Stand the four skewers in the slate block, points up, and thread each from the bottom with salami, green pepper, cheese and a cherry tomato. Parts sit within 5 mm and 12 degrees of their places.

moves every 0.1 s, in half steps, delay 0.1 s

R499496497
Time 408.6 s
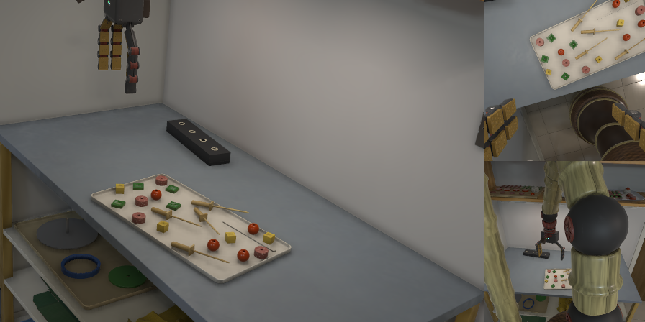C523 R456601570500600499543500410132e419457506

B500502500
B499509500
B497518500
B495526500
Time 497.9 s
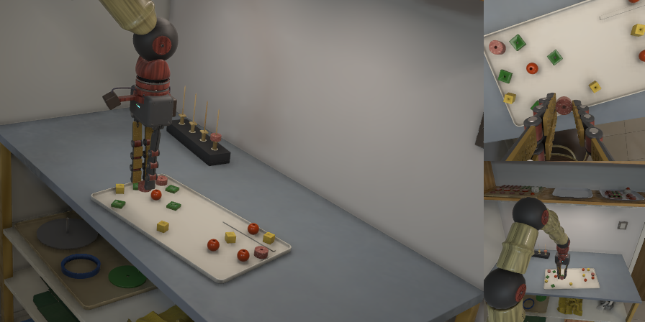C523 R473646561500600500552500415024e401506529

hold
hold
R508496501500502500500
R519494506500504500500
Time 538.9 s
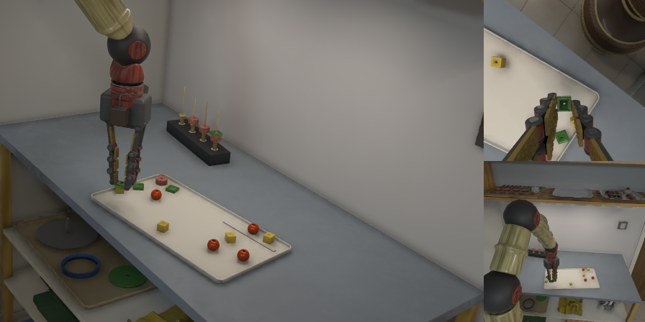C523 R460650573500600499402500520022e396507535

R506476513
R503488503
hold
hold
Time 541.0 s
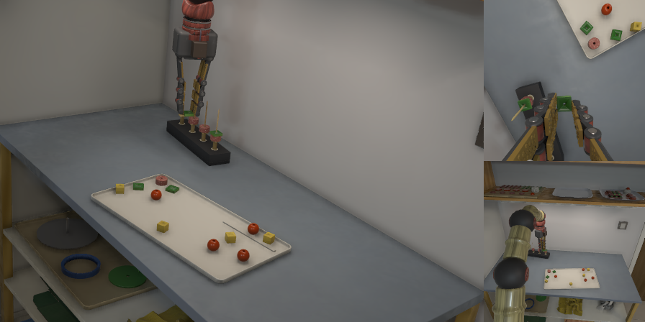C523 R489630637499600499407499463022e417534570

R536466577503478499500
R529470561503482499500
R520476540503488499500
R510484523501494498500
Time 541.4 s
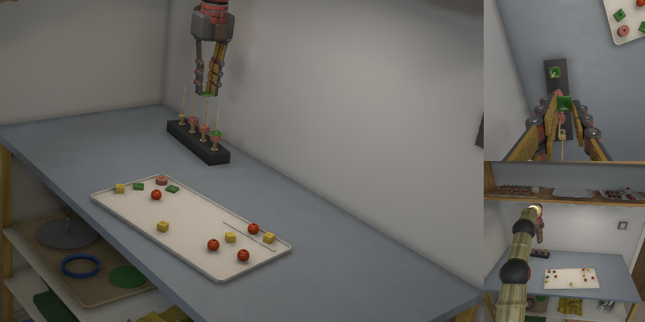C523 R497624654499600499414499449022e423550580

R503490508
R498494499500498500500
hold
hold
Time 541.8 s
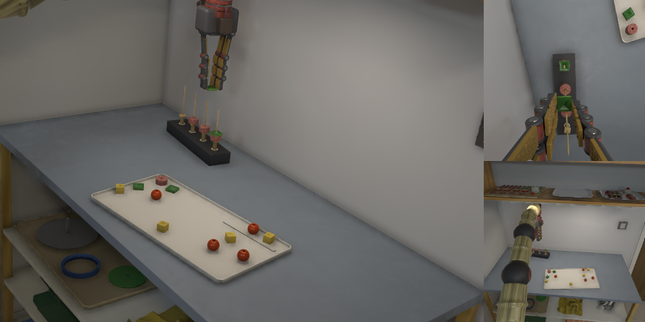C523 R498622656500600499415499447022e424554581

hold
R498498495
hold
R497498492
hold
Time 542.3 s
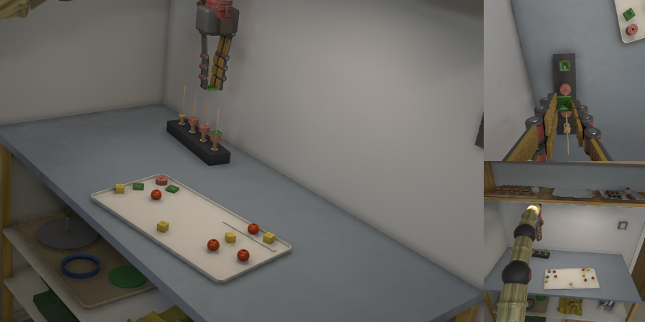C523 R498623656500600499415499447022e424553581

hold
hold
R494506498
R491516501
R491524501
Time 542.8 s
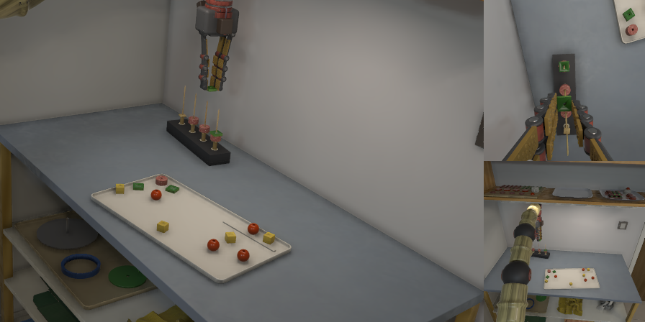C523 R497624656500600499415499447022e423553581

R494528500
R496526499
R497522497
R497524497
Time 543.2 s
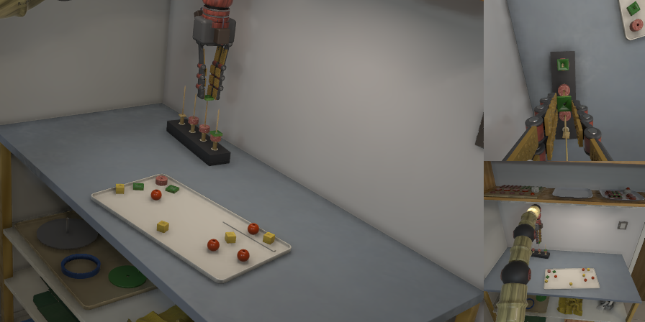C523 R497630657500600499415499447022e423554582

R497534497
R495554496
R497568497
R498562495
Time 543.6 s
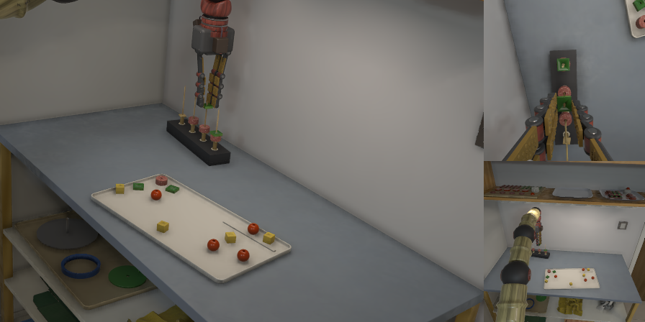C523 R496638657500600499415499447022e424557582

R498550495
R498536495
R496524494500500500511
hold
